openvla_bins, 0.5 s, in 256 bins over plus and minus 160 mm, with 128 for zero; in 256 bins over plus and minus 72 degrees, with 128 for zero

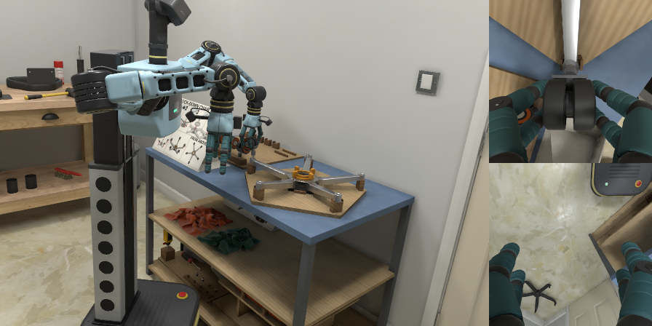R -68 -5 1094, -8 95 31, 7 -30 95, 112, tips 19 -66 131, 19 66 131, -19 66 131, -19 -66 131. L 26 -88 1846, -11 93 35, -53 24 -81, 42, tips 18 28 130, 19 -30 131, -19 -30 131, -19 29 130. Base. Camera 1398, 7 -95 -31

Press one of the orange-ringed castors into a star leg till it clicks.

128 128 128 128 128 128 255 128 128 128 128 128 128 128 128 128 128 128 128 127 139 132 128 128 128 62 128 128 128 128 128 128 128 128 128 128 128 128 128 128 128
